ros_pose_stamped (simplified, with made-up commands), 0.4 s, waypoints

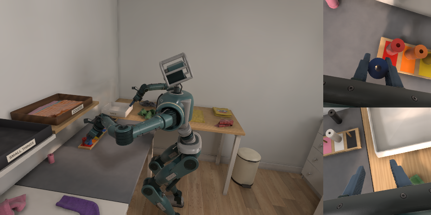R 449 -330 143, 58 1 -81, 1 -100 0, 52. L 567 257 75, 57 2 -82, 4 -100 0, 29. Base. Camera -22 1230 732, 11 -93 -35, -99 -14 6
right_pose: {position: {x: 0.4492, y: -0.3305, z: 0.1434}, orientation: {x: -0.952, y: -0.006, z: -0.306, w: 0.003}}
right_gripper: {position: 0.0524}
left_pose: {position: {x: 0.5669, y: 0.2572, z: 0.0746}, orientation: {x: -0.954, y: -0.018, z: -0.298, w: 0.006}}
left_gripper: {position: 0.0294}
base: {forward: 0.0000, left: 0.0000, turn_left: 0.000}

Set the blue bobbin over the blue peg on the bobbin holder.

right_pose: {position: {x: 0.4491, y: -0.3303, z: 0.1432}, orientation: {x: -0.952, y: -0.006, z: -0.306, w: 0.004}}
left_pose: {position: {x: 0.5586, y: 0.1057, z: 0.0751}, orientation: {x: -0.951, y: 0.078, z: -0.297, w: -0.026}}
left_gripper: {position: 0.0263}
base: {forward: 0.0001, left: -0.0001, turn_left: 0.000}
